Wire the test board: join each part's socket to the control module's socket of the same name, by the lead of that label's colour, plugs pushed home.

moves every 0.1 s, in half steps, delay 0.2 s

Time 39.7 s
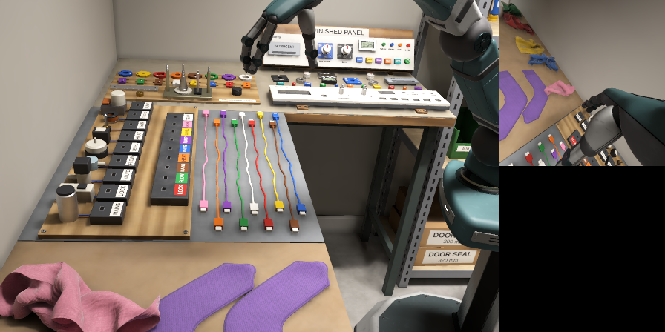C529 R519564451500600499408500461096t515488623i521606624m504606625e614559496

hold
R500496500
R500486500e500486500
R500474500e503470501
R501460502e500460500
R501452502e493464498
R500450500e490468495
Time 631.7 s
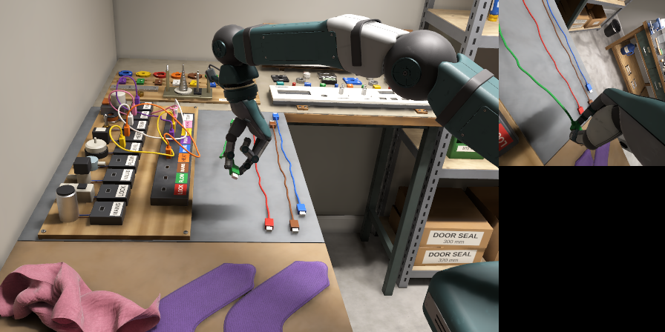C529 R502622465463585463588545516005t515533624i515561626m507545564e565552419

hold
hold
hold
R495498504505496509500
R491494510511490517500
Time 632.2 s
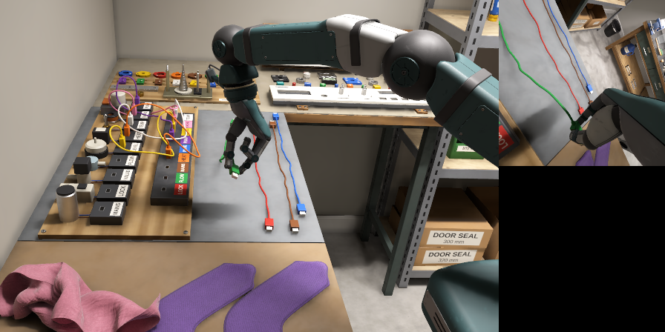C529 R502623465463585463588545516005t515533624i515561626m507545564e565552420

R485492516519482527500
R480492520526478535500
R477490523528476536500t501509497i502490497
R477488523530476536500t501511497i502489496
R477490523534476534500t501512497i502487496m500500499
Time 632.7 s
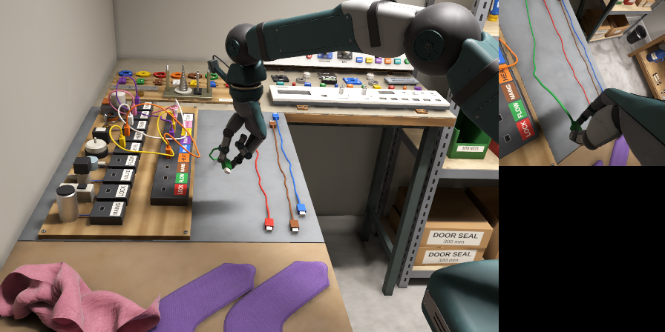C529 R496621470448580470570560539005t515533624i515561626m507545564e571539415

R477492523536476534500t501513496i502486495
R477494523537478531500t501515495i502485495
R479498523536478529500t502516495
R480504522540478528500
R480510520542480527500i503484495
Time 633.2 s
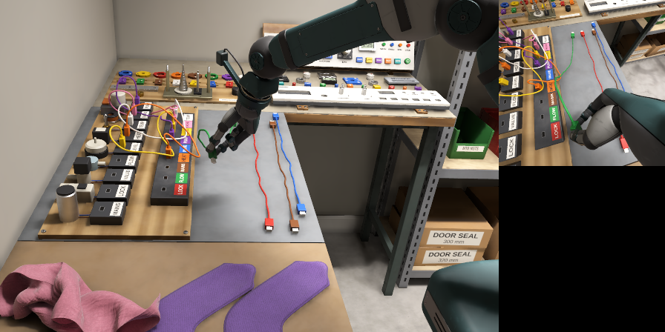C529 R489619476431570481539558571004t515533624i515561626m507545563e577530411

R480512520542480527500
R480514520543482525500
R482516520545484524500
R482518520547484523500
R477520519546486521500
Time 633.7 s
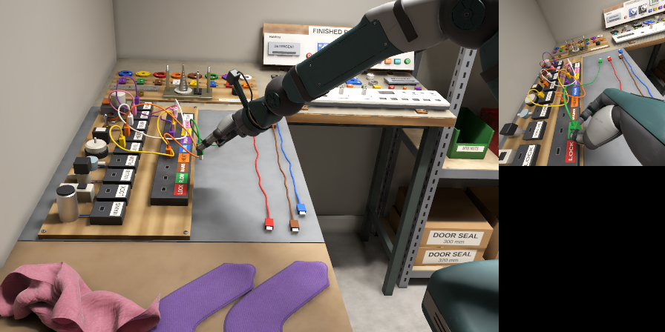C529 R483622482418557492513531594004t515533624i516561626m507545563e576531412

R472526517544488520500
R461542510533490514500
R453554505522492507500
R454548502510494505500
R464532500503496503500
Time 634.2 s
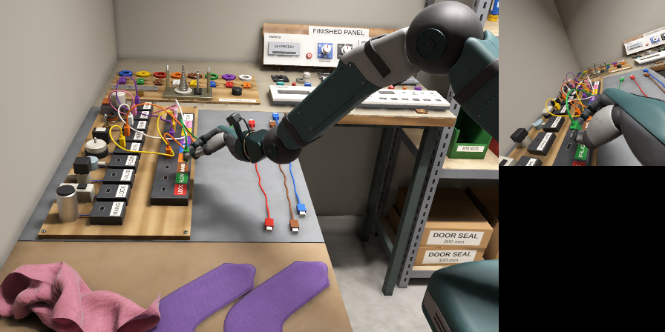C529 R475629486412547500500501600004t515533624i516561626m507545563e570541417

R471516498499498503500t501512496i501486495
R476506498t501508498i500491497m500501500
R481502501t501507498i501492497
R487502500500498500500i501493498m500500501
hold
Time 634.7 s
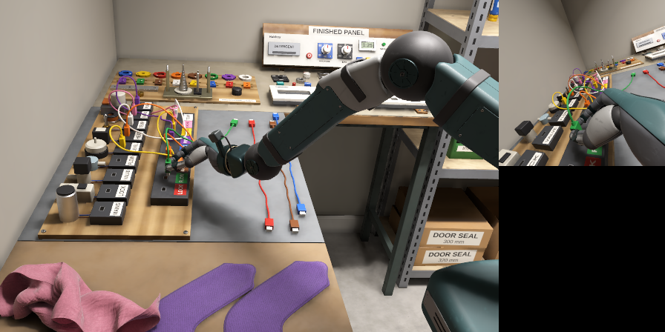C529 R466635485411546498497499600005t515533624i515561626m507545563e564552419

hold
hold
R502502499
R502506499501500497500
R502506499
R500504500
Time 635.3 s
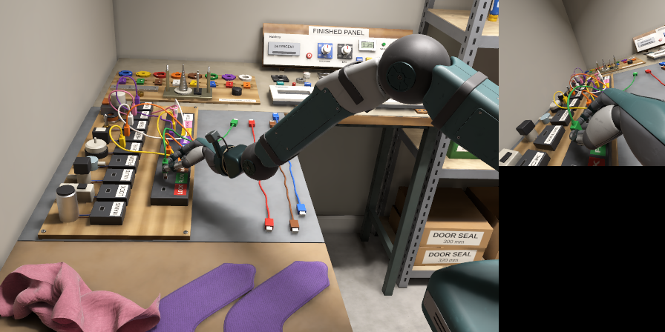C529 R465636485411546498497498600005t515533624i515561626m507545564e563553419

R500504500
R500504500
R500504500
R500504500
R500504500500500500500
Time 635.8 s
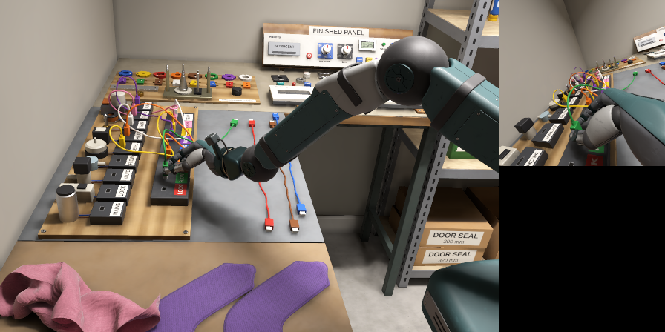C529 R465637485412547498496498600005t515533624i515561626m507545564e563554419

R500504500
Rt500508498i502491497
Rt500509498i502489497
Rt500511497i502488496
Rt500513496i502487496m500500499
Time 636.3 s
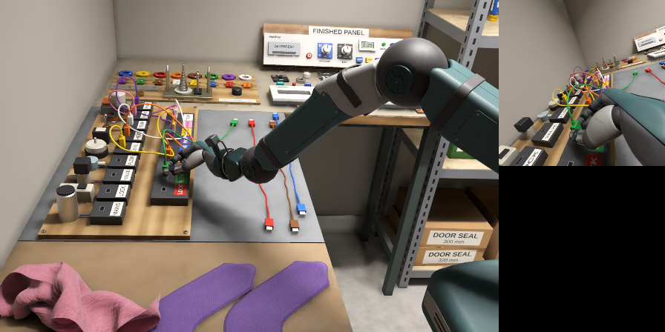C529 R465638485411546498496498600005t516533624i516561626m507545564e563555419

R500502500t500516495i502484495
R500504500t500518494i502482494
R500506500
R500508500t501518494i503482493
R499508498
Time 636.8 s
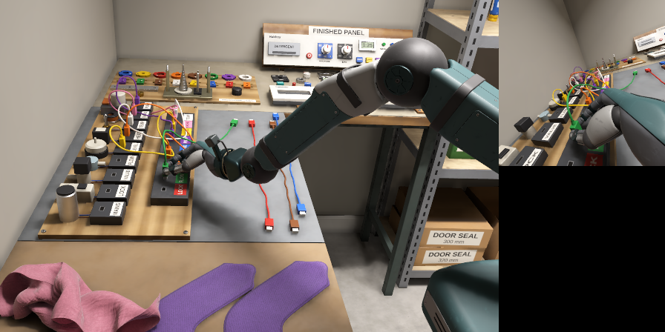C529 R465638485411546498496498600004t516533624i515560626m507545563e562555419

R499508498
R500508500
R500510500
R499510498
hold
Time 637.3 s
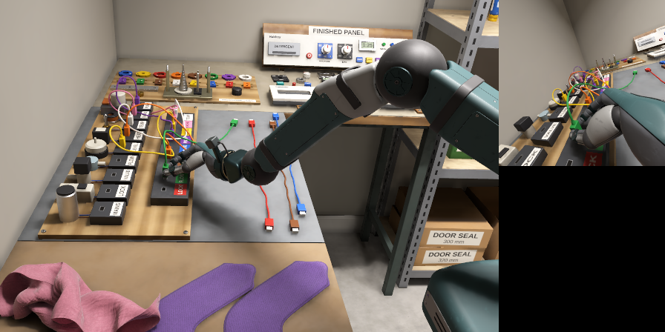C529 R465638485411546498496498600004t516533624i515560626m507545563e562555419

hold
hold
R500504500t499509497i501491497
R500498500t500499500i500499500
R500498500t500498500i500502500
Rt500496500i499504500
